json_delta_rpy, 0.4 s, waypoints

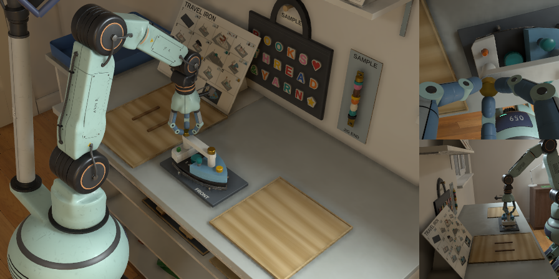R 359 32 141, 0 0 -100, -67 -74 0, 19, tips 0 -19 144, 14 8 144, -15 8 144. Base. Camera -560 -1107 1261, 52 58 -62, 75 -66 0

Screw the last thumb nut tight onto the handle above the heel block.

{"arm": {"position": {"x": 0.1, "y": 0.1, "z": -2.8}, "rotation": {"roll": 0.0, "pitch": 0.0, "yaw": 49.4}, "grip": 0.23, "thumb": {"thumb_x": 0.0, "thumb_y": -4.6, "thumb_z": 2.1}, "index": {"index_x": 8.1, "index_y": 4.3, "index_z": 4.0}, "middle": {"middle_x": -6.3, "middle_y": 4.8, "middle_z": 3.7}}}
